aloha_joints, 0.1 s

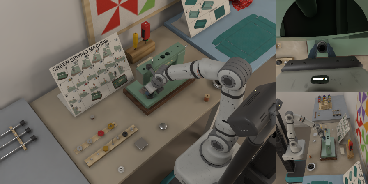R joints -8 4 129 -7 27 14, 499 51 878, 36 0 -93, 0 -100 0, 32. Torso joints 342. Base. Camera -146 721 2079, 45 -41 -79, -67 -75 0
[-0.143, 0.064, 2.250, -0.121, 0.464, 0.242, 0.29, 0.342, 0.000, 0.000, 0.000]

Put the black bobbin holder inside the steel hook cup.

[-0.149, 0.070, 2.246, -0.137, 0.463, 0.271, 0.00, 0.342, 0.000, 0.000, 0.000]
